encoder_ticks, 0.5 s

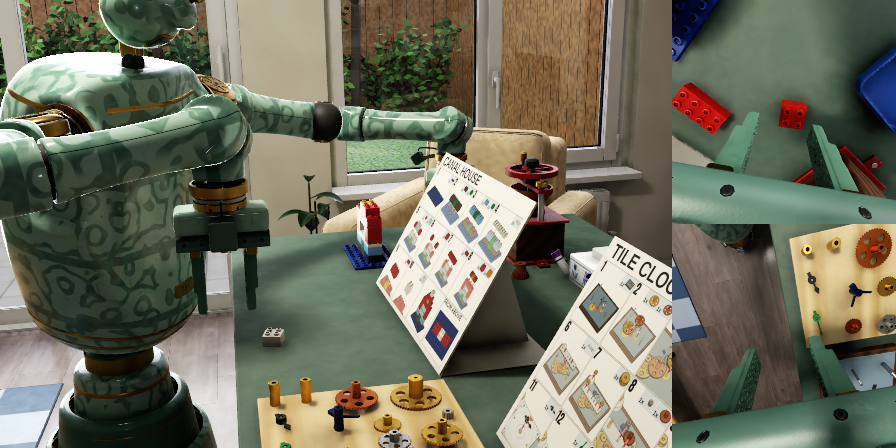R joints 109 70 -89 121 -123 118 72, 421 -319 210, -2 0 -100, 86 50 -1, 48. L joints 69 64 -56 68 111 -110 6, 517 541 81, -2 1 -100, 49 87 -1, 48. Torso joints 254. Base. Camera 870 -1111 560, -34 90 -27, 94 34 -4
3286,2846,1030,3430,649,3388,2864,48,2834,2778,1411,2824,3310,799,2118,48,254,0,0,2048

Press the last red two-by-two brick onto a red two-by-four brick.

3286,2845,1030,3429,649,3388,2864,48,2826,2736,1411,2752,3263,846,2107,48,254,0,0,2048
